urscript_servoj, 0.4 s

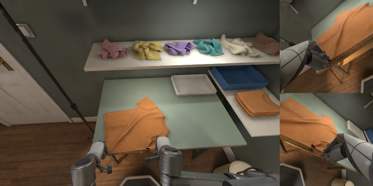R joints 6 36 -78 132 -18 -97 87, 308 -116 874, -11 1 -99, 99 -13 -11, 0, tips 18 48 133, 26 55 136, 6 49 134, -11 52 131. L joints -2 47 -72 129 -25 -76 83, 317 179 851, 0 0 -100, -100 0 0, 0, tips 17 -44 135, 26 -54 136, 6 -53 136, -11 -51 131. Torso joints 880. Base. Camera 130 -4 1575, 65 -4 -76, -6 -100 0
servoj([0.1109, 0.6289, -1.3595, 2.3066, -0.3134, -1.6932, 1.5190]) # right
rq_move(255) # right
set_thumb([0.018, 0.048, 0.133]) # right
set_index([0.026, 0.055, 0.136]) # right
set_middle([0.006, 0.049, 0.134]) # right
set_ring([-0.011, 0.052, 0.131]) # right
servoj([-0.0308, 0.8206, -1.2537, 2.2546, -0.4438, -1.3265, 1.4409]) # left
rq_move(255) # left
set_thumb([0.017, -0.044, 0.135]) # left
set_index([0.026, -0.054, 0.136]) # left
set_middle([0.006, -0.053, 0.136]) # left
set_ring([-0.011, -0.051, 0.131]) # left
set_torso([0.880])
set_base([0.000, 0.000, 0.0000])

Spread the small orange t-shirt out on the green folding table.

servoj([0.0569, 0.6328, -1.3730, 2.2755, -0.3454, -1.6676, 1.5557]) # right
set_thumb([0.023, 0.085, 0.111]) # right
set_index([0.018, 0.030, 0.123]) # right
set_middle([0.005, 0.039, 0.128]) # right
servoj([-0.0652, 0.8295, -1.2801, 2.2340, -0.4978, -1.3005, 1.4752]) # left
set_thumb([0.023, -0.085, 0.111]) # left
set_index([0.018, -0.030, 0.123]) # left
set_middle([0.005, -0.039, 0.129]) # left
